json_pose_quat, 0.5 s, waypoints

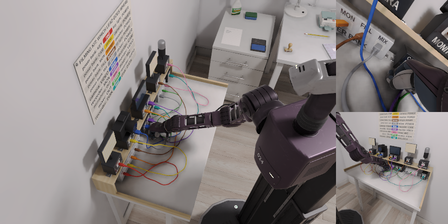R 324 -520 775, 18 -4 -98, 65 -75 15, 0, tips 29 55 85, 17 35 54, 4 34 54, -9 31 49, -18 31 46. Base. Camera 556 296 2048, -22 -58 -78, -93 36 0
{"arm": {"position": [0.324, -0.520, 0.775], "rotation": [0.049, 0.932, 0.351, 0.076], "gripper": 0.000, "thumb": [0.029, 0.055, 0.085], "index": [0.017, 0.035, 0.054], "middle": [0.004, 0.034, 0.054], "ring": [-0.009, 0.031, 0.049], "little": [-0.018, 0.031, 0.046]}, "base": [0.000, 0.000, 0.000]}

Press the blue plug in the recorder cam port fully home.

{"arm": {"position": [0.333, -0.524, 0.779], "rotation": [0.045, 0.930, 0.356, 0.075], "thumb": [0.028, 0.055, 0.085], "ring": [-0.009, 0.032, 0.051], "little": [-0.018, 0.032, 0.046]}}
